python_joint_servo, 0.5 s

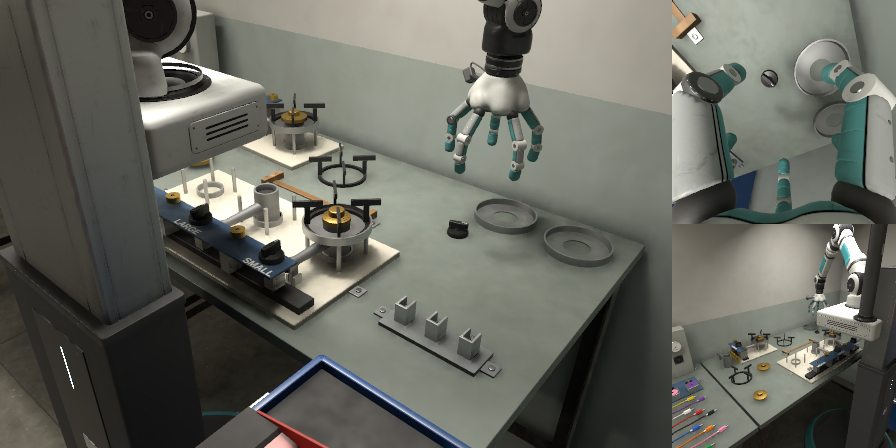R joints 31 40 99 0 41 52, 532 -283 157, 0 0 -100, 11 -99 0, 137, tips 0 -76 147, 72 -24 147, 45 62 146, -45 62 147, -72 -24 147. Torso joints 787. Base. Camera -384 -708 589, 65 56 -51, 65 -76 0
arm.servo_j([0.543, 0.694, 1.732, 0.004, 0.716, 0.914])
arm.gripper.move(0.137)
arm.move_thumb(0.000, -0.076, 0.147)
arm.move_index(0.072, -0.024, 0.147)
arm.move_middle(0.045, 0.062, 0.146)
arm.move_ring(-0.045, 0.062, 0.147)
arm.move_little(-0.072, -0.024, 0.147)
torso.move(0.787)
base.move(0.000, 0.000, 0.000)

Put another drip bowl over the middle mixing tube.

arm.servo_j([0.653, 1.066, 1.199, 0.001, 0.877, 0.718])
arm.move_thumb(0.000, -0.076, 0.146)
arm.move_little(-0.073, -0.024, 0.147)
